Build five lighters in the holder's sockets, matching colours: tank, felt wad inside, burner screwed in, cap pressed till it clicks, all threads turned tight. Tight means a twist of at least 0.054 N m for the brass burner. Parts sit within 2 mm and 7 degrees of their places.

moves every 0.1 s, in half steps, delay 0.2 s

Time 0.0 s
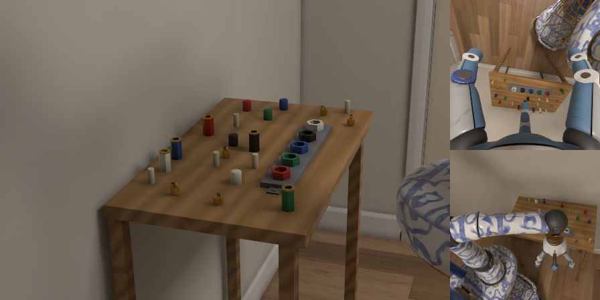C523 R626573607500600499436499423142t500418647i571541647m429541647e625505527

hold
Rt500506500i495497500m505497500
Rt500512500i490494500m510494500
Ri490494500m510494500
Rt500509499i491495499m509495499
Rt500506500i491495500m509495500
Rt500506500i490495500m510495500
Rt500506500i490494500m510494500
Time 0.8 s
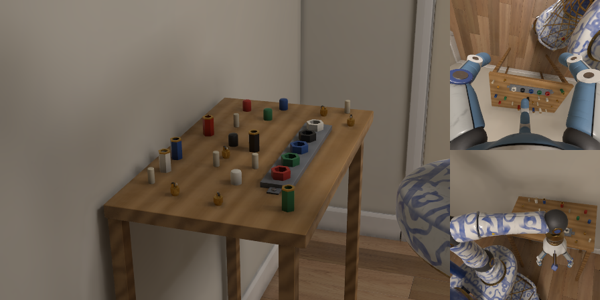C523 R626573607500600499436499423120t500432647i558534647m442534647e625505527

Rt500507500i490494500m510494500 B503497505
Rt500507500i490494500m510494500 B511489517
Rt500508500i490494500m510494500 B523480533
Rt500508500i490494500m510494500 B533472547
Rt500509500i490494500m510494500 B539466556
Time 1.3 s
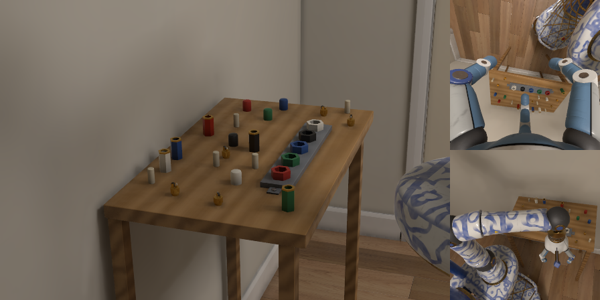C523 R622573611500600500439500421091t500441647i544525647m456525647e625505529

Rt500509500i489494500m511494500 B542464560
Rt500509500i489494500m511494500 B542464561
Rt500512500i489494500m511494500 B538468555
Rt500512500i489494500m510494500 B530474544
Rt500512500i495497500m505497500 B520482530
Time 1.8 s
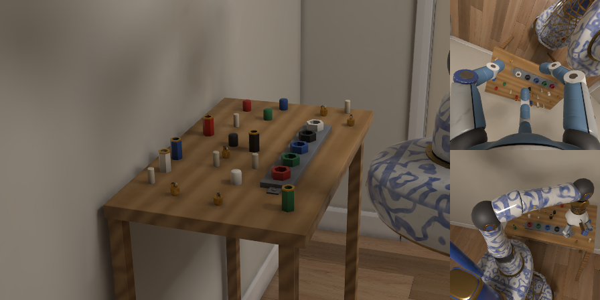C523 R594573637500600499458499409059t500455647i529517647m471517647e615505556

Rt500512500i496497500m505497500 B509491514
Rt500512500
Rt500504498i492495497m508495497
Rt500501500i499500500m501499500
Rt500502500
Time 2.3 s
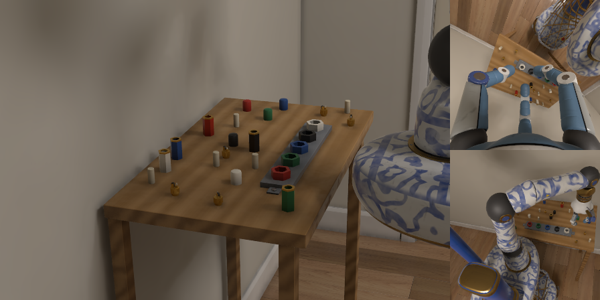C523 R583573644500600499465499407034t500474647i521512647m479512647e608505567

Rm497502501
hold
hold
R492492496
R478486493500498500500
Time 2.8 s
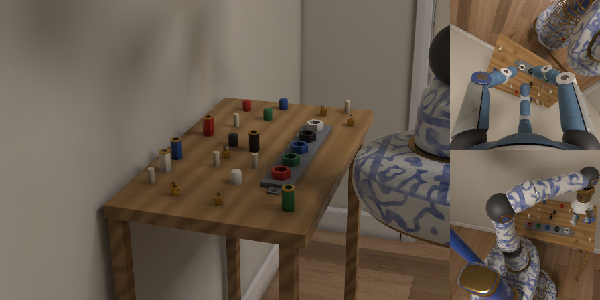C523 R583573644500600499464499407031t500476646i520512647m480512647e609505567

R449486487
R423490479500498502500
R406494472500498502500
R402496472500498502500
R398498472500498502500
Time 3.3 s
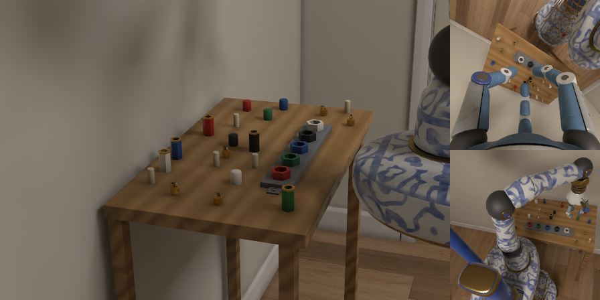C523 R570570640500600500466500406031t500476646i520512647m480512647e606505567

R398498470500498502500
R398498470500498504500
R400500472500496504500
R400500472
R400500472500498502500
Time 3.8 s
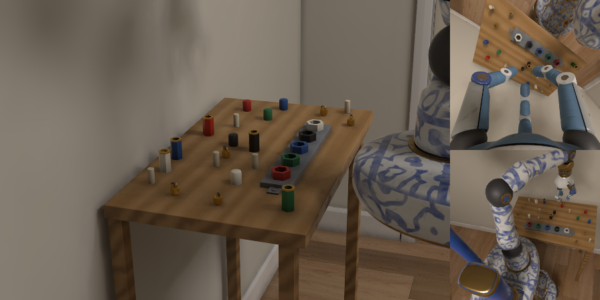C523 R545569633499600500467500406031t500476646i520512647m480512647e590505565

R400504472500498504500
R400508472e429522488
R402516472500498504500e429526488
R402524472
R406534476500498502500
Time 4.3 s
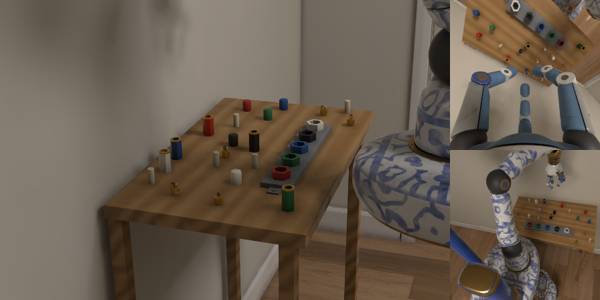C523 R514571624498600501469500405031t500476646i520512647m480512647e570510563

R410544477502498502500
R418556477502498504500
R425566479500498504500
R433574482500498502500
R441584486500498502500e451538493
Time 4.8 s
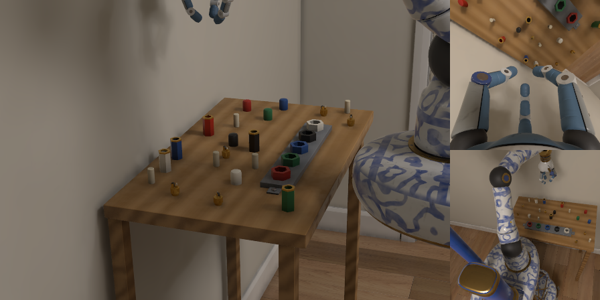C523 R489583617497600501471500404031t500476646i520512647m480512647e553519561

R453590487500498504500e457536493
R461594490e464534494
R470596494502498502500
R476600493
R482602495500498502500
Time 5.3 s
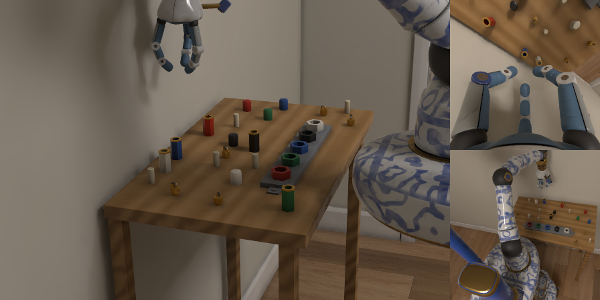C523 R475607613496600501473500404031t500476646i520512647m480512647e539529561

R488600499500498502500e470538502
R494590500500498502500e472538500
R498578498
R500556500
R500532500
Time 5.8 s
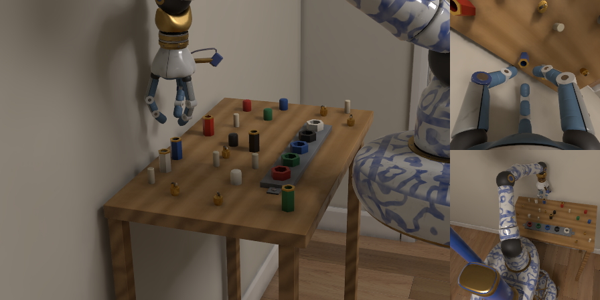C523 R471634612495600501475500403031t500476646i520512647m480512647e530540561

R500514500
hold
hold
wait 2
R500506504500502500500
R502516508500504500500
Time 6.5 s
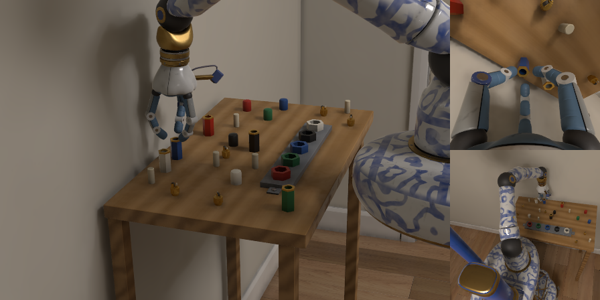C523 R471641612495600502475500403031t500476646i520512647m480512647e528544562

R502522506500504500500
R500524504500504500500
R500522502
R500516502
R500508500
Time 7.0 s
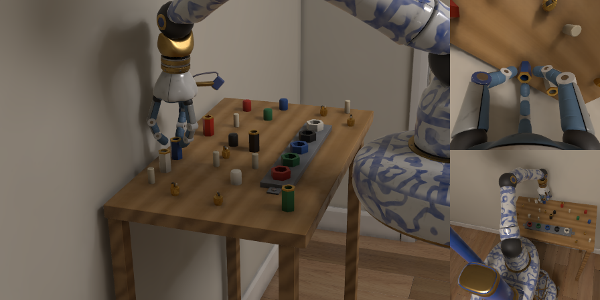C523 R471645614495600502472500404031t500476646i520512647m480512647e527546563

R500504500
hold
hold
hold
Rt500505500i495497500m504497500
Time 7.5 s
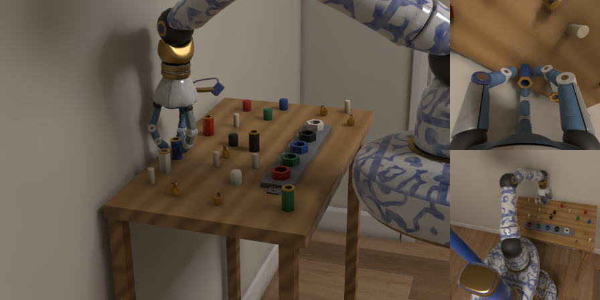C523 R471648614495600502472500404031t500476646i520512647m480512647e526547564

Rt500510500
Rt500507500m504497500
Rt500505500i495497500m505498500
Rt500500499i499499500m505498500
R502498500t500503499i496497498m504498498
R504486500t500510496i488493493m511494494
R512472499500502500500t500516493i480489488m518490489
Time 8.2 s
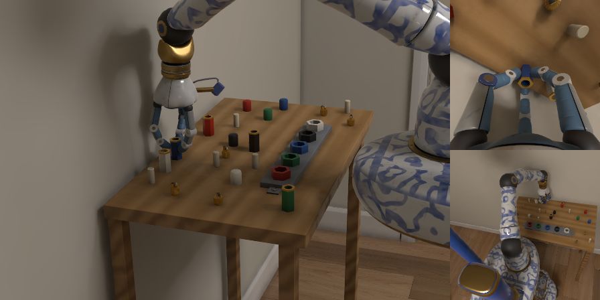C523 R471648614495600502472500404020t500483647i516509648m484509647e526547564

R538460498500504500500t500513494i484491491m514492492
R566456498t500511494e537444480
R588466499500502500500t500512494i484490490m515491491
R596480496500504498500t500513493i481489489m517490490
R600488496500504498500t500515492i480488487m519488488
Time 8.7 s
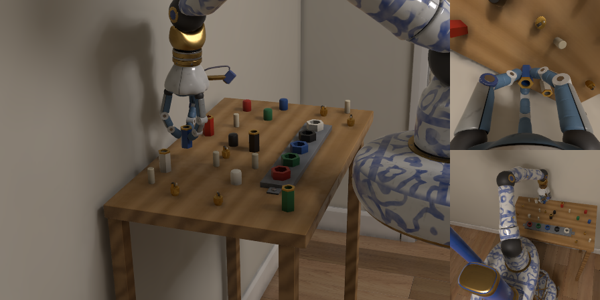C523 R479640613495600502470500404017t500485646i515509647m485509646e532538561

R602492498t500516491i479487486m520488487e550452495
R602496498500502498500e548458497
R602500498500504498500i479487487e548460501
R602500498e550464505
R600502496500502498500
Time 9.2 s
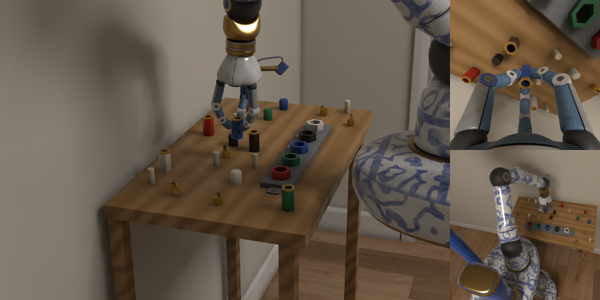C523 R506637612494600502468500405016t500486646i514509646m485508646e546523559

R590502499500504498500
R576504499
R554506499
R532506498
R514502499
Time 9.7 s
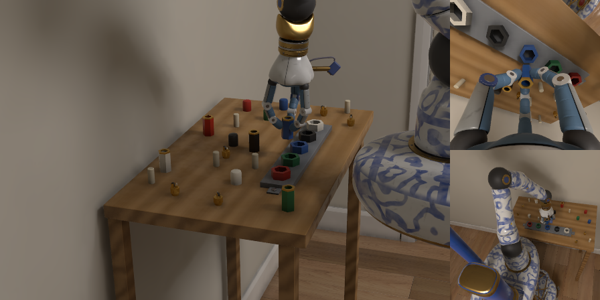C523 R530637611494600502465500406016t500486646i514509646m485508646e560514562

hold
R500500502500500498500
hold
hold
hold
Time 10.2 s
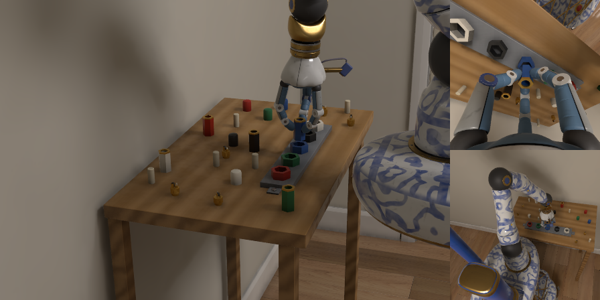C523 R536638611495600502465500406016t500486646i514509646m485508646e562514563

hold
R500502500
R498506498
R498510498502500498500
R500510500
R500510500
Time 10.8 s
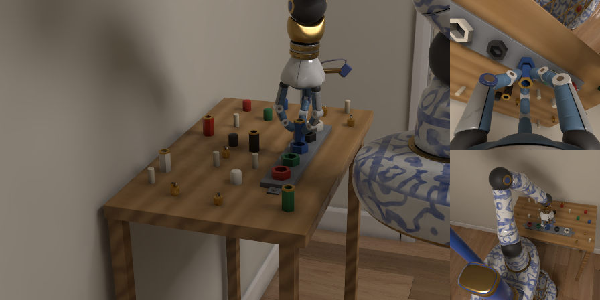C523 R536639611496600502465500406016t500486646i514509646m485508646e561514563

R500512500
R500512500
R500510500
R500510500e486506501
R500510500e486508501
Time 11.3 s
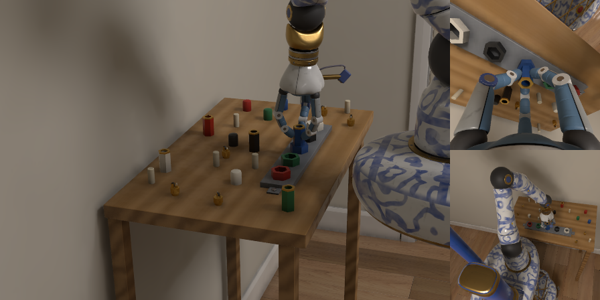C523 R536642611496600503465501406016t500486646i514509646m485508646e558515564

R500510500
R500508502
hold
hold
hold
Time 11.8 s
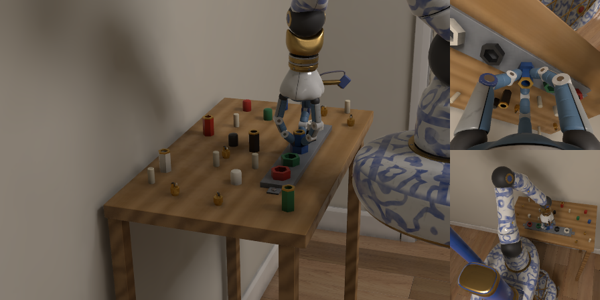C523 R536645611496600503465501406016t500486646i514509646m485508646e555517565

Rt500509496i488492494m511493494
Rt500501500i499499500m501499500
Rt500499500i501500500m499500500
Rt500499500i501501500m499501500
Rt500498499i501501499m499501499
R500500500t500498499i502501499m498501499
R500488500500502500500t500494500i504502500m495503500
R498472500500504500500i504502500
R492452502500506500500m498502501
R484440507498506500500t500498500i501500500
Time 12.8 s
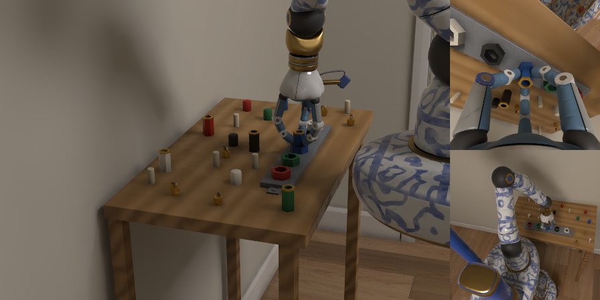C523 R536644611496600503465501406024t500481646i518511646m482510646e556517564

R463452514498506498500t500499500
R439476524498506496500
R424496531498504496500e436538502
R420508533498504498500e430548508
R435524526498506498500
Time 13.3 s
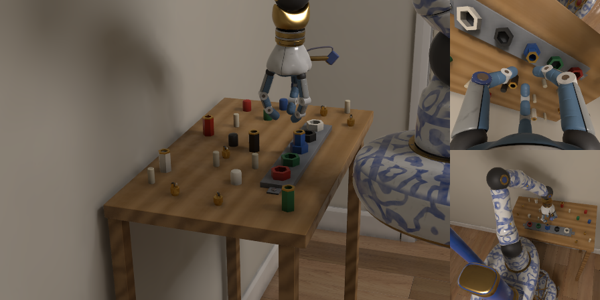C523 R528633614498600502459501409031t500477646i520512646m480512647e557516560

R455536519498506498500
R475532512
R492522504
R498510500
R500504500
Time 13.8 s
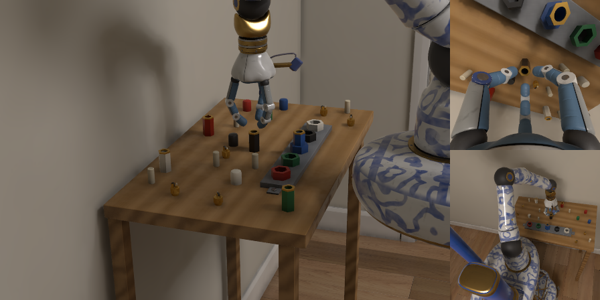C523 R512639621501600500456500410031t500477646i520512646m480512647e542527564

hold
hold
hold
R500508500500502500500
R502518500
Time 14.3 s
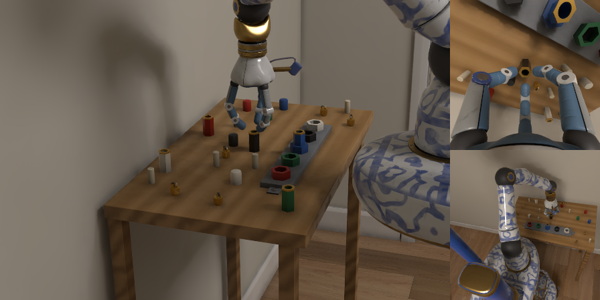C523 R512640621500600500455500410031t500477646i520512646m480512647e542528564

R502524500500502500500
R500524500
R500522500
R502518500
R500510500
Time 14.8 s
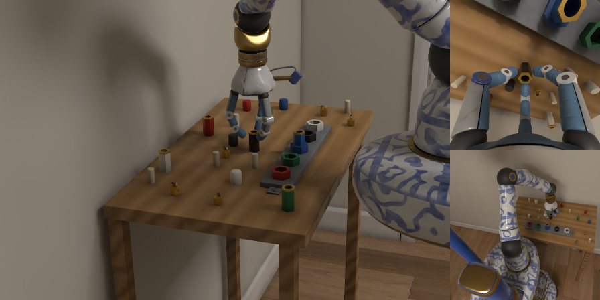C523 R512646621500600500454500411031t500477646i520512646m480512647e540530566

R500504500
hold
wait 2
Rt500505500i496498500m504497500
Rt500510500i491495500
Rt500504500i494497500m504497500
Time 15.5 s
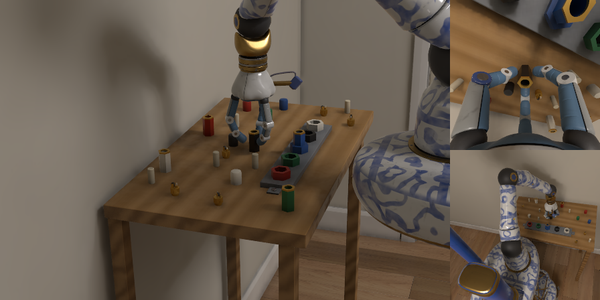C523 R512648621500600500454500411031t500477646i520512646m480512647e539531567

Rt500504500i496498500m505497500
Rt500501499m502499499
R500498500t500508497i491494495m509495495
R502486500500498500500t500512494i484491491m515492491e504494494
R508472502500494502500t500512494i484490490e513484491
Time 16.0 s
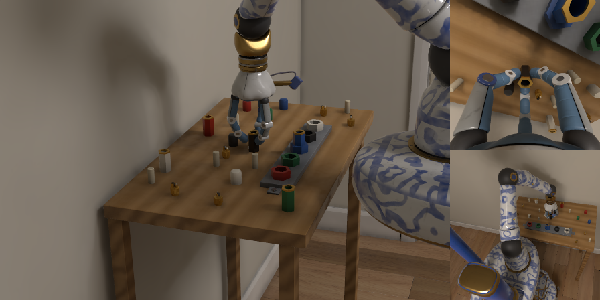C523 R512648621500600500454500411020t500483647i515509647m484509647e539531567

R533460508500492502500i485491491m514492492
R561458514500492500500t500511495
R583470517500492498500t500512495i484491491m515491492
R591488519500492498500t500514493i482489489m517490490
R583496517500492498500t500515493i480488488m519489489
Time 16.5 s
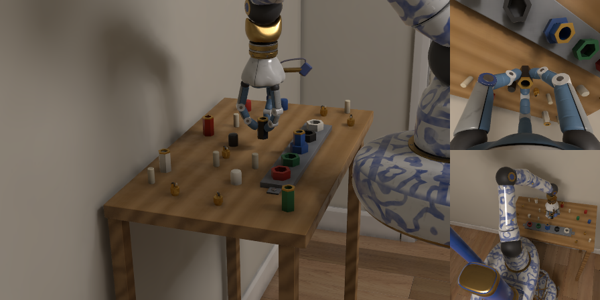C523 R518641622499600500458500409017t500485646i514508646m485509646e545524566

R571498516500492498500t500516492i479488487m520489488e527484514
R551500511e515492509
R530500506t500511495i486491492m514492493e508496506
R514500503e504498502
R504500500
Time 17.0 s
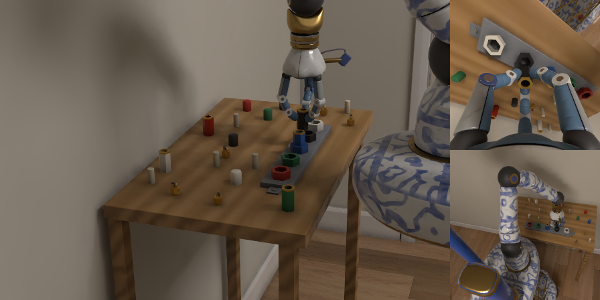C523 R540639626500600500465500406016t500485646i514508646m485509646e555518571

Rm514492492
hold
hold
hold
hold
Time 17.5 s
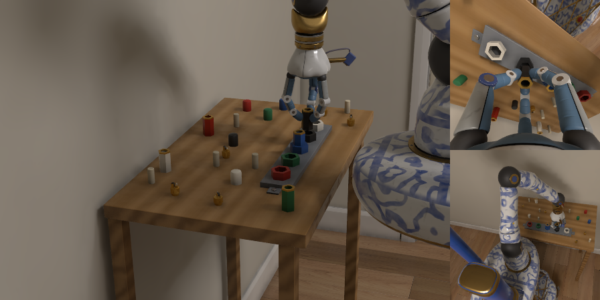C523 R542639627500600500465500406017t500485646i514508646m485509646e555518571

R500502500
R500506500502498500500
R500510502502498498500
R500510502
R500510500
R500512500
R500512500
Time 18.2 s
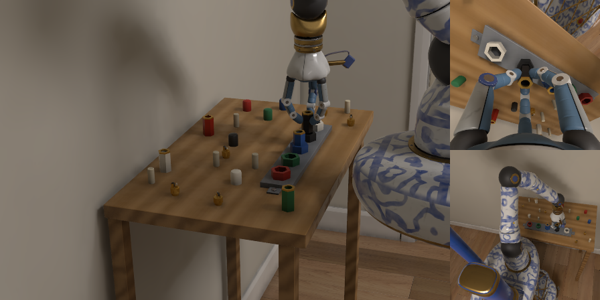C523 R542640627501600501466501406017t500485646i514508646m485509646e554519572

R500510500
R500510500
R500510500
R500510500
R500508500
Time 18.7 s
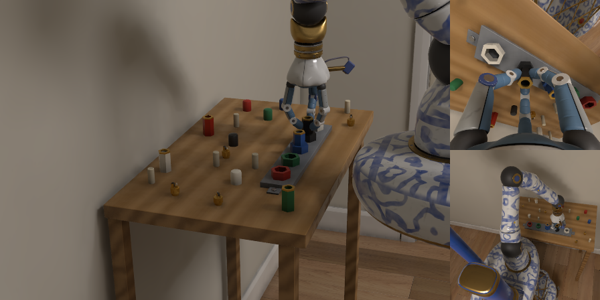C523 R542644627501600501466501406017t500485646i514508646m485509646e552521573

hold
Rt500512494i485490491m515491492
Rt500514493i483489490m517490491
Rt500515492i482488489m518489490
Rt500507497i491494496m509495496
Rt500499500i500500501m499500500
Ri501501500m499501500
Rt500498500i501501500m498501500
Rt500498500i502501499
Rt500497500i503501500m497501500
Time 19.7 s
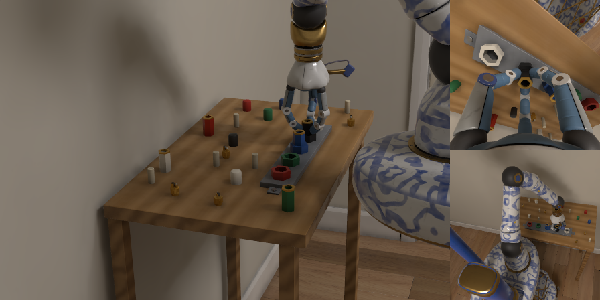C523 R542645627501600501466501406020t500483646i515509647m484509646e552521574

R500488500500498500500t500495500i504502500m496502500
R500472500500496500500m497502500
R492446502500494500500t500497500e521480475
R478422507500492500500i501501500e526476466
R453426515500494500500t500499500e511490475
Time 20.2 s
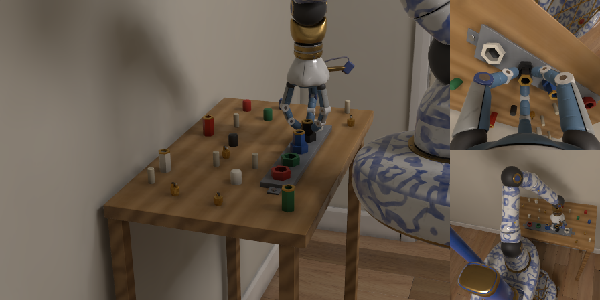C523 R542644627501600501467501406027t500479646i519510647m480511646e553520573

R423448527500494500500e480512495
R404474534498494500500e455532511
R398492536498494500500e443544519
R396500536500494502500e443550525
R396504536500494502500e446552529
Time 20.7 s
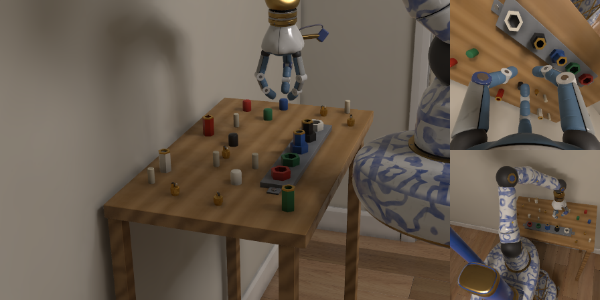C523 R526627632501600500473501404031t500477646i520511647m479512646e551520569

R396512536500494502500e448560535
R398522536500494504500e450566539
R412536531500492504500e456568539
R431552524500494504500e464564536
R457552517500496504500
